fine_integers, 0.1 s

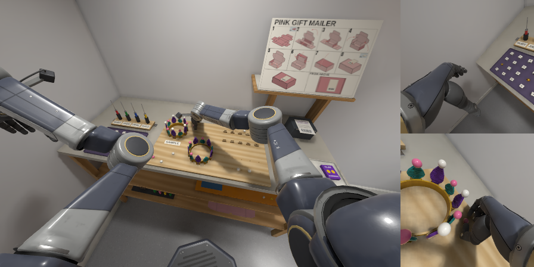R 740 -130 16, 4 -1 -100, 100 -5 4, 10, tips 17 29 106, 17 64 108, 7 43 74, -10 40 66, -21 39 60. L 535 404 279, 0 0 -100, -64 -77 0, 96, tips 15 12 123, 21 -106 124, 4 -106 125, -13 -107 122, -28 -104 102. Base. Camera 114 -19 591, 68 -16 -71, -23 -97 0
73992,-12976,1607,22555,21450,328,999,1732,2878,10632,1749,6438,10810,661,4316,7372,-961,3990,6582,-2118,3891,5959,53527,40422,27909,-29496,10744,82,9600,1509,1201,12308,2108,-10567,12423,401,-10621,12530,-1251,-10689,12155,-2812,-10439,10221,0,0,0

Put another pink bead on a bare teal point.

74044,-13029,703,22501,21581,437,530,1731,3110,10623,1849,5938,10810,661,4317,7384,-965,3981,6572,-2100,3886,5964,53515,40404,27924,-29491,10744,87,9600,1509,1201,12308,2108,-10567,12423,401,-10621,12530,-1251,-10689,12155,-2812,-10439,10221,0,2,-1
